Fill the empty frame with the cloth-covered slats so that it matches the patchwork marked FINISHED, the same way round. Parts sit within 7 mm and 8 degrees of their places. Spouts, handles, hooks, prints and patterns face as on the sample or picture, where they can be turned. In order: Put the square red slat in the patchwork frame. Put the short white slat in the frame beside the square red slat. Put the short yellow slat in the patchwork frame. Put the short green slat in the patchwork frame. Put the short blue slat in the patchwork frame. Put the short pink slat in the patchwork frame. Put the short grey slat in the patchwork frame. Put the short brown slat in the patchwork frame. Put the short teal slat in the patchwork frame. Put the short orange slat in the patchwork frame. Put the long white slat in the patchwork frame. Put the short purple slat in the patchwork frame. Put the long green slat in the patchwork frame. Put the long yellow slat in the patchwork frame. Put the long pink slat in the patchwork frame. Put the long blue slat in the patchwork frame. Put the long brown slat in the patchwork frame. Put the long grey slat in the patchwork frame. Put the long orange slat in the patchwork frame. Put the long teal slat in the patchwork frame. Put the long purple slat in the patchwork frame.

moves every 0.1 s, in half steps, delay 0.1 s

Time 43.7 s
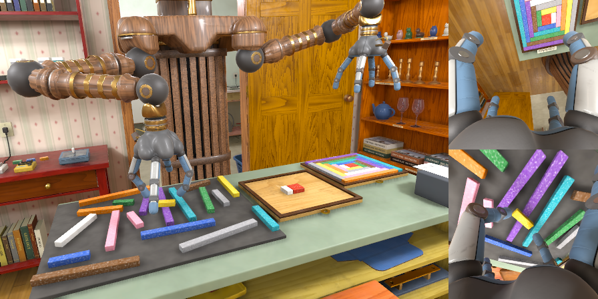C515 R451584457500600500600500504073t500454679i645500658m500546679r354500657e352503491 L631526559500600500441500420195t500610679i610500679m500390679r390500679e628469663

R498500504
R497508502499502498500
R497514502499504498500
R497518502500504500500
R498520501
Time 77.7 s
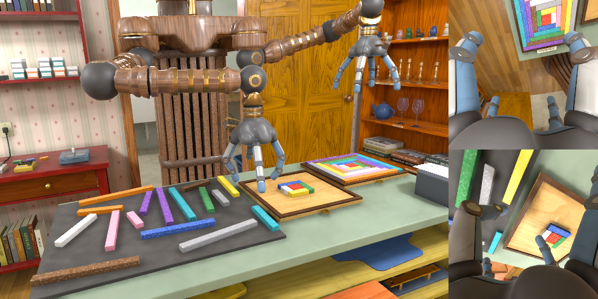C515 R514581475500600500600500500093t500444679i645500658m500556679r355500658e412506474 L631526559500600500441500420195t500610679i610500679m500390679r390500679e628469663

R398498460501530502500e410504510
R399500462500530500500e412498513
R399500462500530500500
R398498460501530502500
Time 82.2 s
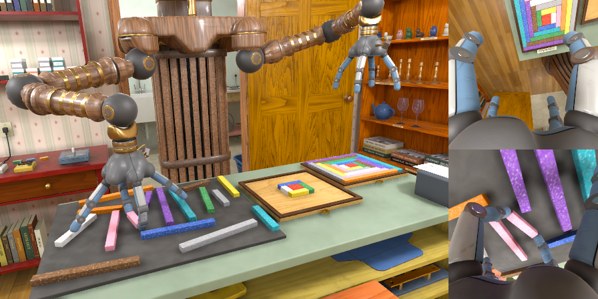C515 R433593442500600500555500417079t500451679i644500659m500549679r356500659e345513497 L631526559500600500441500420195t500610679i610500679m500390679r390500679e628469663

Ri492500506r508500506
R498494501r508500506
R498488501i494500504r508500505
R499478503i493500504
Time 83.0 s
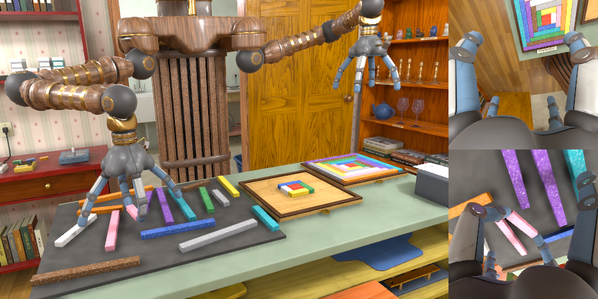C515 R434587442500600500555500417078t500452679i627500671m500549679r372500671e345510497 L630526559500600500441500420195t500610679i610500679m500390679r390500679e628469663

R549476520e534486475
R569484524500504500500e548492468
R584490528500506500500e559498463
R593496531500506500500e565502461
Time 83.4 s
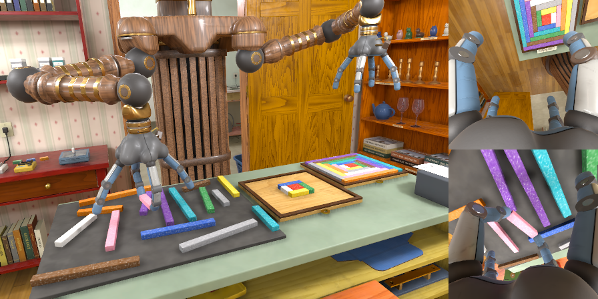C515 R445582445500600500554500416078t500452679i627500671m500549679r372500671e351508492 L630526559500600500441500420195t500610679i610500679m500390679r390500679e628469663

R596498534500504500500e571504462
R598498535499504498500e575504464
R598498535499506498500
R596500534502506499500
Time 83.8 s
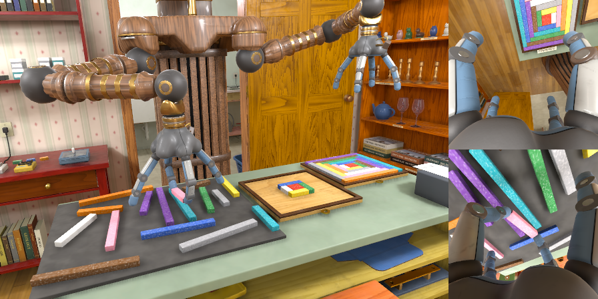C515 R466581452500600500550500413078t500452679i627500671m500549679r372500671e367508484 L631526559500600500441500420195t500610679i610500679m500390679r390500679e628469663

R597498533502506499500e585506472
R597498533499506498500e587504475
R597498533499504498500e594502478
R597500533499504498500e594504482
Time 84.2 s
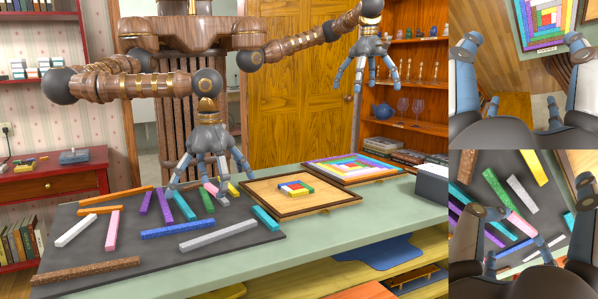C515 R488581460499600500546500411078t500452679i627500671m500549679r373500671e385509478 L631526559500600500441500420195t500610679i610500679m500390679r390500679e628469663

R597500533499506498500e595504487
R596502534501506497500e594510492
R592502532501506497500e592506496
R585506530499504498500
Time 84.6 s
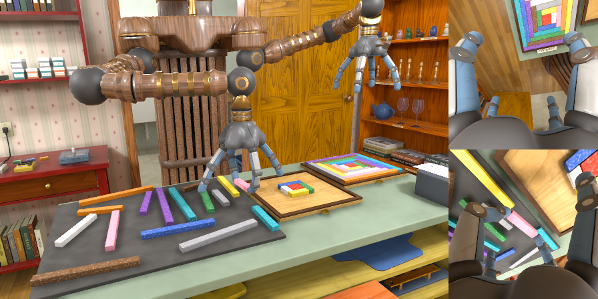C515 R510582467499600500542501409078t500452679i627500671m500549679r373500671e406510475 L631526559500600500441500420195t500610679i610500679m500390679r390500679e628469663

R577508528499504498500
R564510524499506498500
R552510520e558508507
R540510516499504498500e545502506
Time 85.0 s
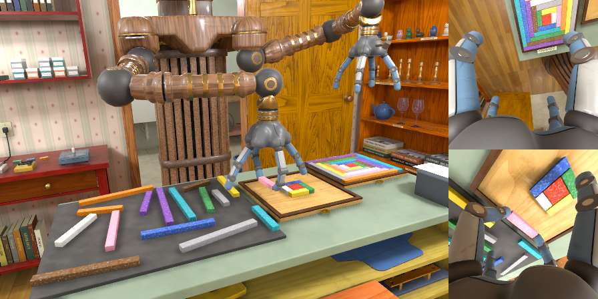C515 R528584473499600500538500407078t500452679i627500671m500549679r373500671e423511475 L631526559500600500441500420195t500610679i610500679m500390679r390500679e628469663

R529508512
R518506509
R512502507
R505500504499502498500
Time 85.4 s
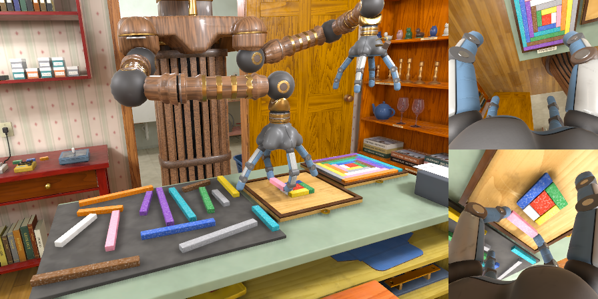C515 R535586475500600500536500407078t500452679i627500671m500549679r373500671e431512477 L631526559500600500441500420195t500610679i610500679m500390679r390500679e628469663

hold
hold
hold
R496506501
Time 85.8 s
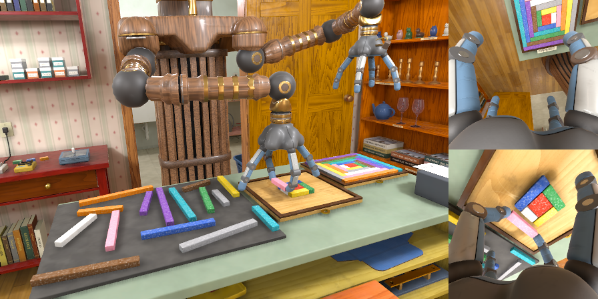C515 R536586476500600500535500406078t500452679i627500671m500549679r373500671e431512477 L631526559500600500441500420195t500610679i610500679m500390679r390500679e628469663

R496516501
R497520502
R498518501502500499500
R499514503
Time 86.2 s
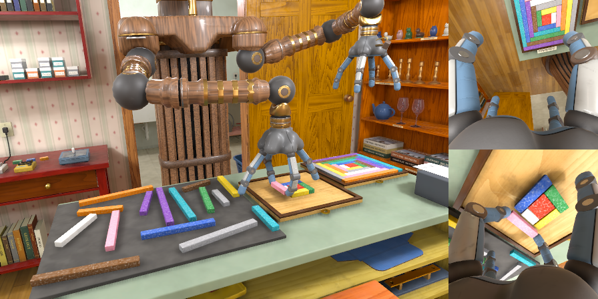C515 R536590476500600500535500406078t500452679i627500671m500549679r373500671e431514477 L631526559500600500441500420195t500610679i610500679m500390679r390500679e628469663

R499508503
R499504503
R499502503
hold
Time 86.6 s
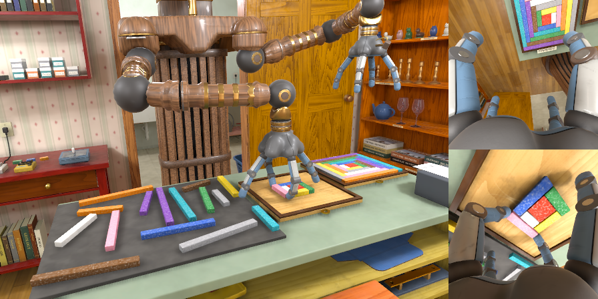C515 R536592476500600500535500406078t500452679i627500671m500549679r373500671e431516477 L631526559500600500441500420195t500610679i610500679m500390679r390500679e628469663

R498498501
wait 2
Rt500503499m500497499
R498500501t500499500m500499500
Rm500501500
R497500502t500498500m500502500
